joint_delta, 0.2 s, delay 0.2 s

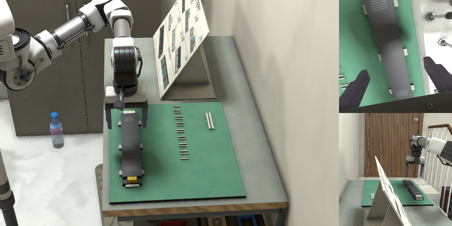R joints -15 106 75 122 68 93 1, 490 -293 114, 0 -1 -100, -93 36 0, 90. Torso joints 592. Camera 55 -1405 1115, 36 69 -63, 90 -44 2

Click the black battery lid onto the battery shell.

R515540430487428537468500 T499
